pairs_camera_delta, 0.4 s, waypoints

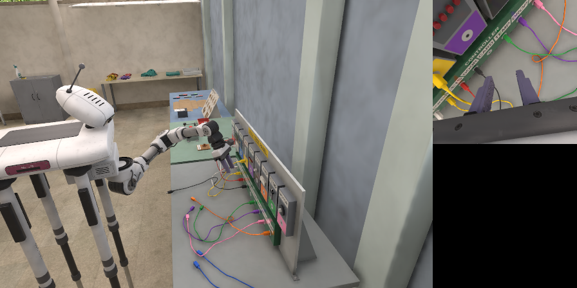R 67 121 1300, 43 88 21, -43 40 -81, 38. Base. Camera 879, -4 -91 -42

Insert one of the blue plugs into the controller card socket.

position x=-20 y=+42 z=-46 rotation rx=+4.2 ry=+26.1 rz=+16.2 grip=+3 | base forward=+0 left=+0 turn_left=+0.0
